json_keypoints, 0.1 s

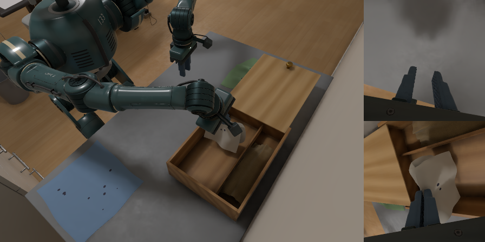R 644 37 159, 9 50 -86, 0 -87 -50, 2. L 388 170 125, -1 1 -100, 15 -99 -1, 28. Base. Camera 833 -355 739, -40 43 -80, 79 62 -6
{"right": {"points": [633.6, -22.2, 262.4, 644.1, 47.0, 164.3, 644.0, 27.6, 153.2]}, "left": {"points": [388.3, 169.7, 244.8, 391.1, 146.8, 124.7, 384.1, 193.8, 125.0]}, "base": [0.0, 0.0, 0.000]}

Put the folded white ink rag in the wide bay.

{"right": {"points": [633.3, -21.9, 251.4, 643.8, 46.3, 152.7, 643.7, 28.9, 142.7]}, "left": {"points": [388.3, 169.3, 244.6, 391.1, 146.4, 124.5, 384.1, 193.5, 124.8]}}
